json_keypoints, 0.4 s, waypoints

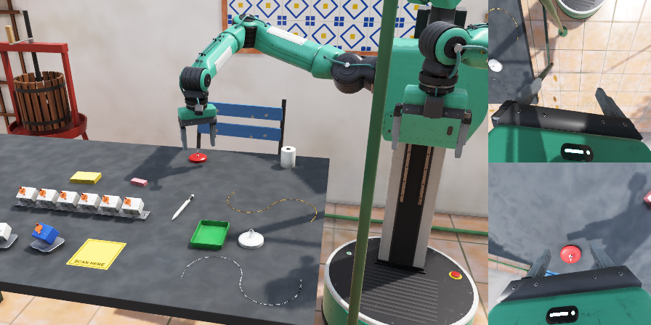R 374 -655 77, 0 0 -100, 66 -75 0, 79. L 626 -4 265, 0 0 -100, 0 100 0, 110. Camera 1555 -36 638, -84 -33 -43, -36 93 -1
{"right": {"points": [374.0, -654.7, 197.2, 341.1, -618.0, 77.1, 406.4, -692.2, 77.3]}, "left": {"points": [626.6, -4.4, 385.0, 626.2, 60.9, 265.1, 626.3, -69.1, 264.8]}}

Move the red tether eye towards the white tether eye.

{"right": {"points": [333.0, -681.4, 151.9, 304.3, -642.4, 32.0, 360.6, -720.1, 31.7]}, "left": {"points": [626.1, -4.2, 385.1, 625.9, 60.9, 265.2, 626.0, -69.1, 265.1]}}
